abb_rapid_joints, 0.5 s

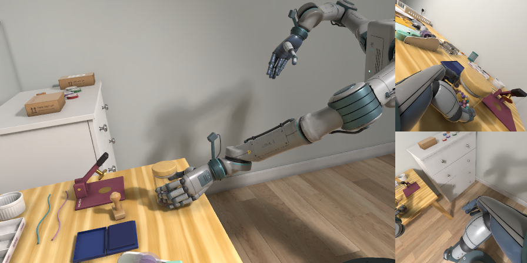R joints 155 69 50 141 75 72 -75, 421 -88 282, 9 71 -70, 77 -50 -40, 93, tips 15 -10 122, 21 103 119, 4 105 123, -13 105 119, -28 101 98. L joints 72 46 76 68 -23 60 0, 760 377 52, 94 -16 -31, -16 -99 1, 62, tips 16 -6 123, 21 -82 123, 4 -83 123, -12 -83 119, -28 -98 101. Torso joints 733. Camera 458 1170 493, 22 -92 -33, -97 -20 -11
T_ROB_R: MoveAbsJ [154.5,69.3,50.1,140.8,75.0,71.6,-75.5], vmax, fine, tool0;
T_ROB_R: g_MoveTo 93.1;
T_ROB_R: Set_thumb [14.8,-9.7,122.0];
T_ROB_R: Set_index [21.3,103.4,119.1];
T_ROB_R: Set_middle [3.9,105.1,122.9];
T_ROB_R: Set_ring [-12.6,105.4,119.5];
T_ROB_R: Set_little [-28.4,101.5,98.4];
T_ROB_L: MoveAbsJ [72.4,46.3,76.0,68.4,-22.6,59.6,-0.3], vmax, fine, tool0;
T_ROB_L: g_MoveTo 62.0;
T_ROB_L: Set_thumb [16.1,-5.9,122.9];
T_ROB_L: Set_index [20.7,-82.4,122.9];
T_ROB_L: Set_middle [4.3,-83.4,122.7];
T_ROB_L: Set_ring [-12.3,-82.6,119.2];
T_ROB_L: Set_little [-28.1,-97.6,100.5];
Set_torso [732.9];

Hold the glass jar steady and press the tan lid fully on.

T_ROB_L: MoveAbsJ [72.4,46.3,76.0,68.4,-22.6,59.5,-0.2], vmax, fine, tool0;
T_ROB_L: g_MoveTo 47.4;
T_ROB_L: Set_thumb [17.1,-46.9,112.9];
T_ROB_L: Set_index [20.1,-59.9,120.3];
T_ROB_L: Set_middle [4.3,-69.4,120.7];
T_ROB_L: Set_ring [-11.8,-75.6,118.6];
T_ROB_L: Set_little [-28.1,-98.6,100.5];
